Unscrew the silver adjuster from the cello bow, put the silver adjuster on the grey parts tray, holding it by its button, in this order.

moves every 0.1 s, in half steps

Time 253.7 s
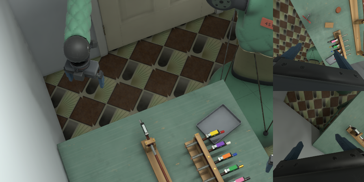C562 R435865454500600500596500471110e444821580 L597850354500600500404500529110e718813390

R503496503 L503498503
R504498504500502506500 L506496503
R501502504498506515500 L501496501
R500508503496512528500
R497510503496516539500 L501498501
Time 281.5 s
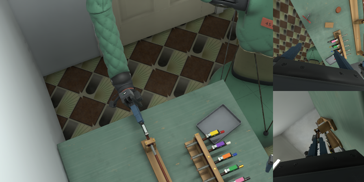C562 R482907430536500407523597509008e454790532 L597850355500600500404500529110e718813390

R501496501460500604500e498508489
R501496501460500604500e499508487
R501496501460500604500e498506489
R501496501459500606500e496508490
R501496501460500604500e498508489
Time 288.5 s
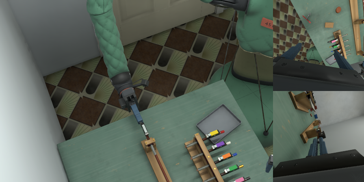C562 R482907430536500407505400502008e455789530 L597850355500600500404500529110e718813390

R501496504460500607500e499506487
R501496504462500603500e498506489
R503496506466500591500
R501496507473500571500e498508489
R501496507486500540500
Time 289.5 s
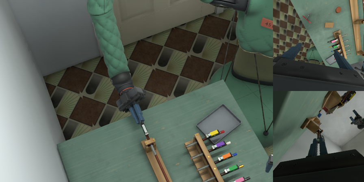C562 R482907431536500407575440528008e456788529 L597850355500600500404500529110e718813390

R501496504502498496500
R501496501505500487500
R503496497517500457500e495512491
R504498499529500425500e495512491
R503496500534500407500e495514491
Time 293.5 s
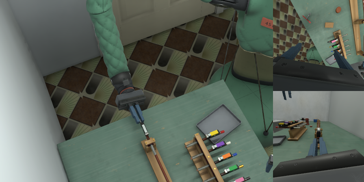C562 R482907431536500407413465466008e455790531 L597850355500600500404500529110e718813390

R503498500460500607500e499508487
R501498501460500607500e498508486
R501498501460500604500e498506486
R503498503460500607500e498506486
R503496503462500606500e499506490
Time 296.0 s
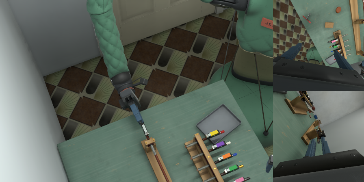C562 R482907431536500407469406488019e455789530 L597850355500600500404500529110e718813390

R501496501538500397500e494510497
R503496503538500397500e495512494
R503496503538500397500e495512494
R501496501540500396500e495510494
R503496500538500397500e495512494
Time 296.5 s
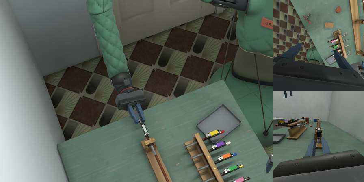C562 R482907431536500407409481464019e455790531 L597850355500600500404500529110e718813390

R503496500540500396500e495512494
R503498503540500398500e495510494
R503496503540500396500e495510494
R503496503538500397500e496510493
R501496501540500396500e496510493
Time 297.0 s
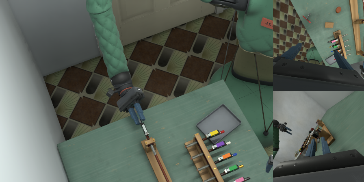C562 R482907431536500407438575476019e455790532 L597850355500600500404500529110e718813390

R501496501540500396500e496510493
R503496500540500396500e495510494
R503496500541500394500e495510494
R501496501540500396500e496508493
R503496503538500400487e496510493
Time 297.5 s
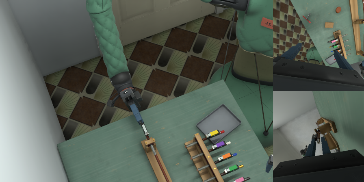C562 R482907431536500407529595511019e454790533 L597850355500600500404500529110e718813390

R503498503530500423500
R501496501517500457500
R501496501497500506500e496508490
R501496501482500549500e498508486
R503496500470500579500e498508486
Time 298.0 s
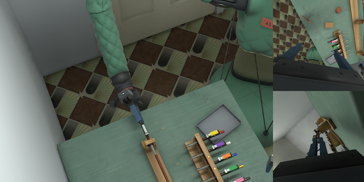C562 R482907431536500407539591515009e454790533 L597850355500600500404500529110e718813390

R503496500462500597497e496510490
R501496501460500604500e498510489
R503496503460500607500e498508489
R503496503460500604500e496510490
R503496503459500606500e496510490
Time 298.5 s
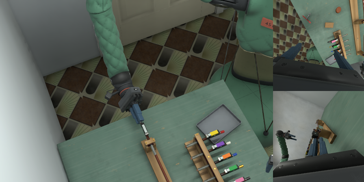C562 R482907431536500407441578477009e455790532 L597850355500600500404500529110e718813390

R501496501460500604500e498510489
R503496500460500604500e498510489
R503496500459500606500e496510490
R503496503460500604500e496510487
R503496503460500607500e496508490
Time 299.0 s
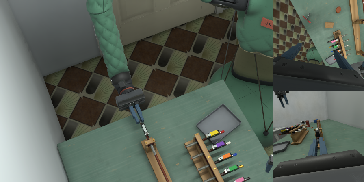C562 R482907431536500407408483465009e455790532 L597850355500600500404500529110e718813390

R503496503462500603500e496510490
R503496503460500602500e496510490
R503496503460498604500e496510487
R503496503460498607500e498508489
R503496503460500607500e498508489
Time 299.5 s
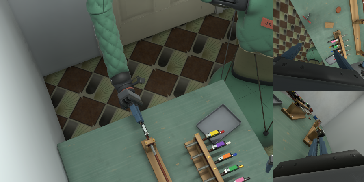C562 R482907431536500407466407487009e455789531 L597850355500600500404500529110e718813390

R503496503460500604500e498510489
R501496504460500607500e498508489
R501496504460500604500e498508489
R501496504462500603500e498508489
R501496504468500589500
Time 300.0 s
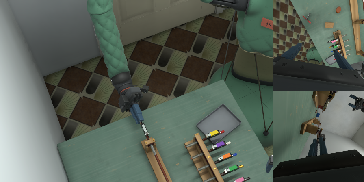C562 R482907431536500407557421522009e455789530 L597850355500600500404500529110e718813390

R503496506474500570500e496508490
R501496507484498542500
hold
hold
hold
R503496503502500496510
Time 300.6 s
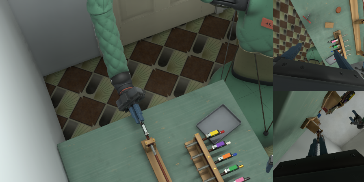C562 R482907431536500407575440529009e456789530 L597850355500600500404500529110e718812390

R503496500505500487500
R503496500516500455500e496510490
R503496500529500425500
R503498500536500407500e496510493
R501496501538500397500e496510493
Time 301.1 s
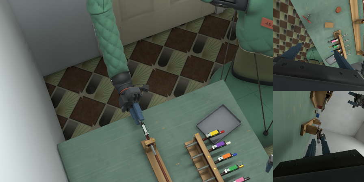C562 R482907431536500407536408514019e455789531 L597850355500600500404500529110e718813390

R503496503538500397500e496512493
R503496503540500396500e495512494
R501496501540500396500e495510494
R501496501538500397500e495512494
R503498503538500394500e495512494
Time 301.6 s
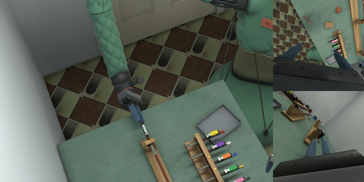C562 R482907431536500407445419478019e455789531 L597850355500600500404500529110e718813390

R504496502540500393500
R503496500541500394500e495510494
R501496501538500397500e496508490
R501496501540500396500e496510490
R503498503538500397500e495512494
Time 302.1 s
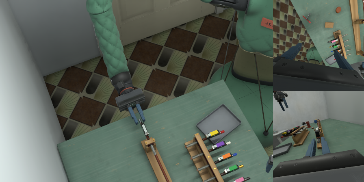C562 R482907431536500407408512464019e455790532 L597850355500600500404500529110e718813390

R501496501538500397500e495510494
R501496501540500396500e495510494
R503494500541500394500e496508493
R504496502540500396500e496510493
R503496503540500396500e496510493
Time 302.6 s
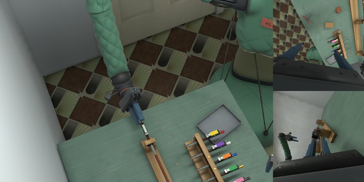C562 R482907431536500407463592485019e454790532 L597850355500600500404500529110e718813390

R501496501538500397500e496510493
R501496501540500396500
R501498501538500400488e495510494
R503496503529500425500
R504496502517500457500
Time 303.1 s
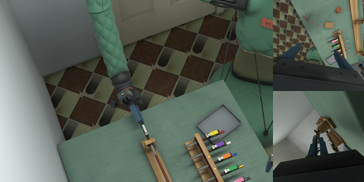C562 R482907431536500407548586518009e454791533 L597850355500600500404500529110e718813390

R504496502498500507500e498508489
R503496503482500549500e499506484
R504496502470500579497e498508489
R504496502463500599500e496510490
R504496502462500606500e496510490
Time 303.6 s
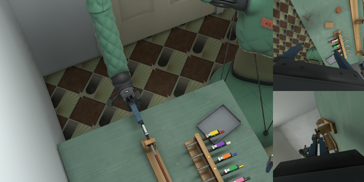C562 R482907431536500407505600502008e454790533 L597850355500600500404500529110e718813390

R504496502460500607500e496508487
R504496502460498604500e498510489
R504496502462498606500e498510491
R504498502460500607500e496510490
R503498503459500609500e496510487
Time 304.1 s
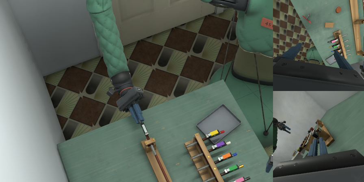C562 R482907431536500407422555470008e455790532 L597850355500600500404500529110e718813390

R503498503460498607500e496510487
R504498502460498604500e496508487
R504498502460500607500e496510487
R503496500460500607500e498508489
R501496501460500604500e498508489
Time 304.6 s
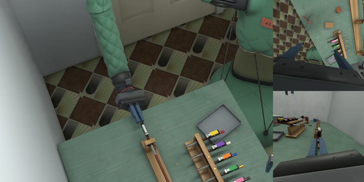C562 R482907431536500407417454468008e455790532 L597850355500600500404500529110e718813390

R503496503460498604500e498508489
R503496503460500607500e498508489
R503496503460500607500e498508489
R503496503460500604500e498508489
R503496503462500606500e498508489
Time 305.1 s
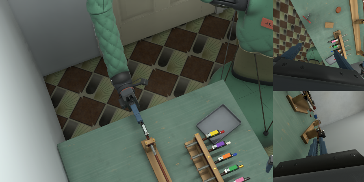C562 R482907431536500407496400499008e455789531 L597850355500600500404500529110e718813390

R501496504462500603500e498508489
R501496504462498603500e498508489
R503496506466500591500e498510489
R503496506473500571500
R503496506486500540500
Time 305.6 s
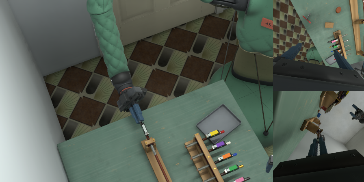C562 R482907431536500407570434527008e455789531 L597850354500600500404500529110e718813390

hold
hold
hold
R503498503502500496511
R503498503503500486500e496510487
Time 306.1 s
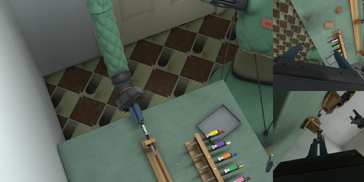C562 R482907431536500407574438528008e455789531 L597850355500600500404500529110e718813390

R504498502516498455500
R503496500529498425500e496508490
R500494500536500407500e496508490
R501496501538500397500e495510491
R503498503538500397500
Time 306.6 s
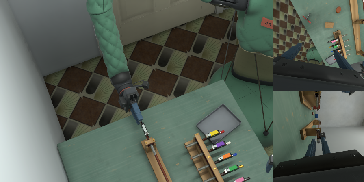C562 R482907431536500407508400504019e455789531 L597850355500600500404500529110e718813390

R503498503540500396500e496512496
R501496501541500394500e498508491
R503496500540500396500e496508490
R503496500538500397500e493512495
R503496503538500394500e495512494
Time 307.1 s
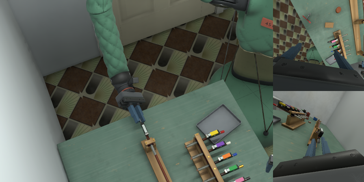C562 R482907431536500407424442470019e455790532 L597850355500600500404500529110e718813390

R503496503540500396500e495510494
R501496501540500396500e496510493
R503496500540500393500e495510494
R503496500540500396500e495510494
R501494501540500396500e495508494
